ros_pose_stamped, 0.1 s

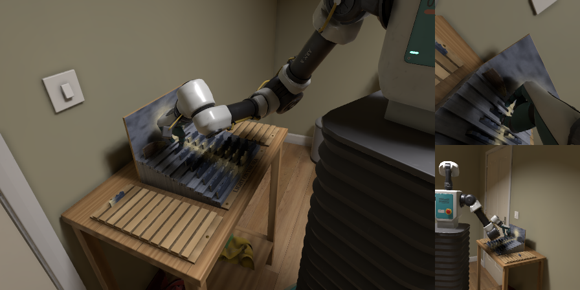R 303 -502 956, -24 -24 -94, 44 -89 11, 8, tips 15 32 125, 15 66 126, 7 44 74, -10 39 65, -22 40 58. Base. Camera 554 158 1354, -44 -74 -52, -84 54 -6
pose: {position: {x: 0.3029, y: -0.5015, z: 0.9564}, orientation: {x: 0.961, y: 0.215, z: -0.148, w: 0.092}}
gripper: {position: 0.0077}
thumb: {thumb_x: 0.0147, thumb_y: 0.0324, thumb_z: 0.1247}
index: {index_x: 0.0147, index_y: 0.0662, index_z: 0.1262}
middle: {middle_x: 0.0067, middle_y: 0.0439, middle_z: 0.0739}
ring: {ring_x: -0.0101, ring_y: 0.0393, ring_z: 0.0649}
little: {little_x: -0.0218, little_y: 0.0396, little_z: 0.0582}
base: {forward: 0.0000, left: 0.0000, turn_left: 0.000}

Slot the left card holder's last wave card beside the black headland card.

pose: {position: {x: 0.3410, y: -0.4816, z: 0.9630}, orientation: {x: 0.966, y: 0.207, z: -0.115, w: 0.103}}
gripper: {position: 0.0058}
thumb: {thumb_x: 0.0148, thumb_y: 0.0320, thumb_z: 0.1248}
index: {index_x: 0.0150, index_y: 0.0621, index_z: 0.1257}
middle: {middle_x: 0.0066, middle_y: 0.0440, middle_z: 0.0741}
ring: {ring_x: -0.0101, ring_y: 0.0402, ring_z: 0.0660}
little: {little_x: -0.0218, little_y: 0.0396, little_z: 0.0585}
